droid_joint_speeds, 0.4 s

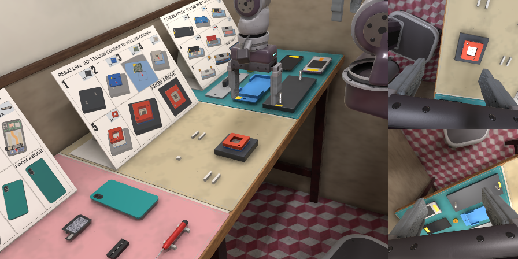R joints -7 -12 26 122 0 45 7, 311 -158 272, 0 0 -100, 0 100 0, 94. L joints 17 0 34 122 0 23 -92, 309 265 177, 0 0 -100, 96 26 0, 94. Torso joints 743. Base. Camera -209 881 570, 67 -54 -51, -67 -73 -11

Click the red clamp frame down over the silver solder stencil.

[0.00, 0.00, 0.00, 0.00, 0.00, 0.00, 0.00, 0.00, -0.02, -0.02, 0.00, 0.02, -0.04, 0.00, 0.06, 0.00, 0.000, 0.000, 0.000, 0.000]
